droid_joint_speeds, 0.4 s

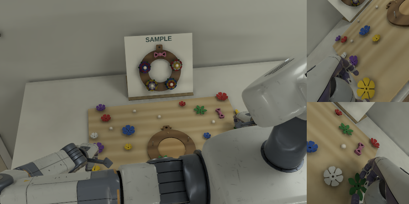R joints 56 55 -90 119 -158 62 -104, 480 -188 19, 0 0 -100, 99 10 0, 21, tips 16 21 106, 17 71 107, 6 44 70, -10 40 63, -21 39 57. L joints 26 97 -66 122 41 -19 43, 385 400 48, 0 0 -100, -96 28 0, 37, tips 15 -11 125, 15 -83 126, 6 -44 74, -10 -40 66, -22 -39 60. Torso joints 768. Base. Camera -257 317 1006, 69 -13 -71, -16 -99 3

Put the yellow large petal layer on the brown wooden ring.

[0.13, -0.43, 0.10, 0.12, 0.11, 0.59, 0.18, 0.78, 0.000, 0.000, 0.000, 0.000, 0.000, 0.000, 0.000, 0.000, 0.000, 0.000, 0.000, 0.000, 0.000, 0.000, 0.000, 0.00, -0.03, -0.02, -0.02, -0.05, 0.00, 0.04, 0.61, 0.000, 0.000, 0.000, 0.000, 0.000, 0.000, 0.000, 0.000, 0.000, 0.000, 0.000, 0.000, 0.000, 0.000, 0.000, 0.000, 0.000, 0.000, 0.000]
